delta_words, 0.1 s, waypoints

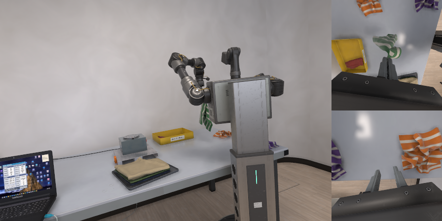R 616 418 1785, -7 100 -1, -53 -3 85, 36. L 299 98 1697, 1 100 0, 9 0 -100, 2. Base. Camera 545, -1 12 99, 99 11 0

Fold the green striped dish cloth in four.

R left 2 up 16 near 14 tipnear 1 cw 4 tipleft 7 L right 6 near 1 ccw 8 close 2 B500500500
